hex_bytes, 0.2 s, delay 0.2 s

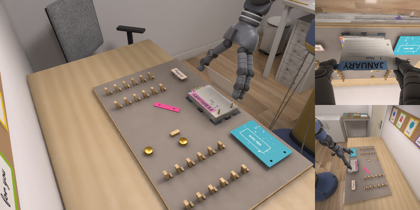R 183 441 608, -37 89 -27, 48 -7 -88, 152, tips 0 -96 173, 15 81 179, -15 87 179. Base. Camera 571, -2 67 75, 100 3 0

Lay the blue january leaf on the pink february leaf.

7BB7E29688238EF8070FA800800800800800800800800800800800800
